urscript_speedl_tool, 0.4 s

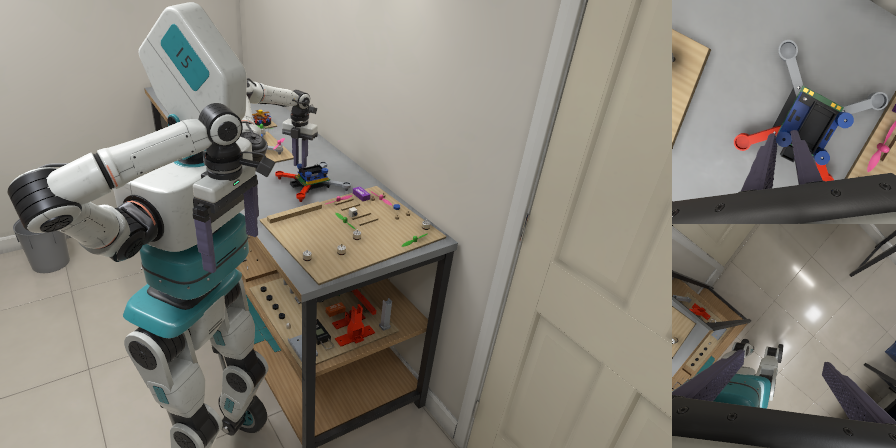R -187 618 863, 0 100 0, -46 0 -89, 128. L -110 935 1881, 0 100 0, 90 0 -43, 24. Base. Camera 1020, 2 54 84, 100 -3 0

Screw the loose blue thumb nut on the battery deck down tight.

speedl(in_tool([0.000, 0.000, 0.000, 0.00, 0.00, 0.00]), a=5) # right
rq_move(0) # right
speedl(in_tool([0.002, -0.001, 0.000, 0.00, 0.00, 2.07]), a=5) # left
rq_move(255) # left
set_base([0.000, 0.000, 0.000])
